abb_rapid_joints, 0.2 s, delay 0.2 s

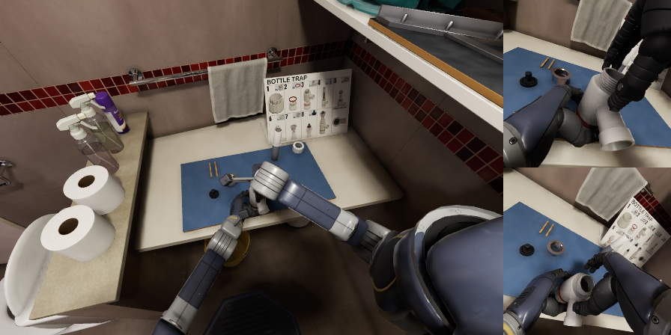R joints 47 33 -86 112 2 -92 59, 451 -127 944, 0 2 -100, 97 -24 -1, 71, tips 15 4 124, 24 90 125, 7 90 125, -10 41 65, -21 39 59. L joints 79 -4 -117 76 -22 -14 89, 451 -128 839, 21 -81 -55, -97 -25 0, 52, tips 15 -13 124, 24 -78 125, 7 -80 125, -10 -43 56, -22 -42 51. Torso joints 666. Base. Head -14 52. Camera 105 -19 1521, 60 -15 -79, -24 -97 0
T_ROB_R: MoveAbsJ [47.1,32.6,-86.1,111.6,2.4,-91.9,59.2], vmax, fine, tool0;
T_ROB_R: g_MoveTo 71.3;
T_ROB_R: Set_thumb [15.0,3.5,124.5];
T_ROB_R: Set_index [24.2,89.8,125.5];
T_ROB_R: Set_middle [6.5,89.9,125.5];
T_ROB_R: Set_ring [-9.7,40.6,65.4];
T_ROB_R: Set_little [-21.2,39.4,59.0];
T_ROB_L: MoveAbsJ [79.4,-3.8,-116.9,75.6,-22.4,-14.1,89.2], vmax, fine, tool0;
T_ROB_L: g_MoveTo 51.8;
T_ROB_L: Set_thumb [15.0,-12.5,124.3];
T_ROB_L: Set_index [23.6,-78.3,125.2];
T_ROB_L: Set_middle [6.5,-80.3,125.2];
T_ROB_L: Set_ring [-9.8,-43.1,55.8];
T_ROB_L: Set_little [-21.7,-41.8,50.8];
Set_torso [666.4];
Set_base [0.0,0.0,0.0];
Set_head [-14.1,52.0];

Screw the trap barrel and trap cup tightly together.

T_ROB_R: MoveAbsJ [26.2,31.5,-73.3,101.1,-7.6,-110.6,86.9], vmax, fine, tool0;
T_ROB_R: g_MoveTo 71.1;
T_ROB_R: Set_thumb [14.8,3.3,124.5];
T_ROB_R: Set_index [24.2,89.7,125.5];
T_ROB_R: Set_middle [6.5,90.0,125.5];
T_ROB_R: Set_ring [-9.7,40.6,65.5];
T_ROB_R: Set_little [-20.9,39.5,59.3];
T_ROB_L: MoveAbsJ [79.3,-3.9,-116.9,75.6,-22.7,-14.1,89.5], vmax, fine, tool0;
T_ROB_L: g_MoveTo 37.0;
T_ROB_L: Set_thumb [17.5,-49.1,115.3];
T_ROB_L: Set_index [21.5,-58.4,121.2];
T_ROB_L: Set_middle [6.0,-61.3,120.7];
T_ROB_L: Set_ring [-9.9,-43.3,55.6];
T_ROB_L: Set_little [-21.3,-41.8,50.8];
Set_base [0.0,0.1,0.0];
Set_head [-13.9,52.0];
